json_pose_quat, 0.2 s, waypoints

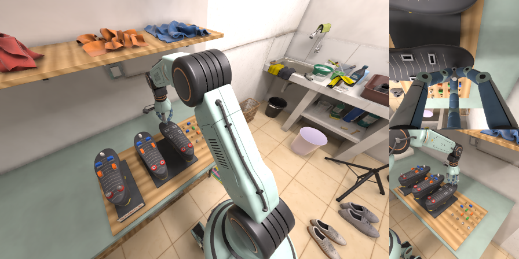R 565 -27 188, 0 0 -100, 87 -49 0, 10, tips 0 -12 146, 11 7 146, -13 7 146. Base. Camera 35 163 714, 53 -40 -75, -60 -80 0
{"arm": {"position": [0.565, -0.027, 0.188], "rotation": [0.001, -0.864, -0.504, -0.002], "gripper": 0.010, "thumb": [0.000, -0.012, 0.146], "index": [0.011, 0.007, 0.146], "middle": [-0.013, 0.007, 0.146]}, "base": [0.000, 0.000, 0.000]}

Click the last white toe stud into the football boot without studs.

{"arm": {"position": [0.565, -0.027, 0.185], "gripper": 0.000, "thumb": [0.000, 0.000, 0.140], "index": [-0.004, -0.002, 0.137], "middle": [0.002, -0.002, 0.137]}}
